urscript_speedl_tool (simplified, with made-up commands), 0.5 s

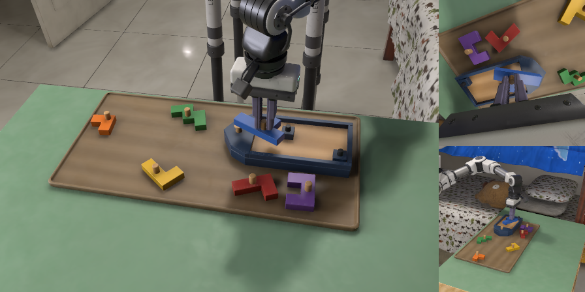R 50 546 618, -1 100 0, -95 -1 30, 12. Camera 654, -4 70 71, 100 6 0

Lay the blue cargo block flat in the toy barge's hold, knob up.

speedl(in_tool([0.001, -0.072, 0.033, 0.00, 0.01, -0.79]), a=5)
rq_move(239)
